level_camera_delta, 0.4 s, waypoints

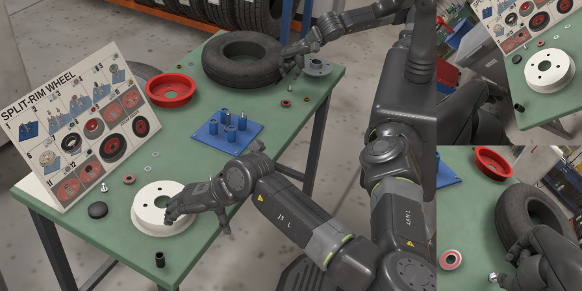R 242 872 1351, -1 100 0, -92 -1 39, 10, tips 15 29 125, 15 65 126, 7 43 74, -9 40 66, -21 39 59. L -38 771 633, 0 100 0, 92 0 -39, 96, tips 15 12 123, 21 -106 124, 4 -106 125, -13 -107 122, -28 -104 102. Base. Camera 940, 0 66 75, 100 0 0

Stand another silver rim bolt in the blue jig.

R507500505500499499499t500501500i500500500m500500500r500500500l500500500 L500500500 B500500500
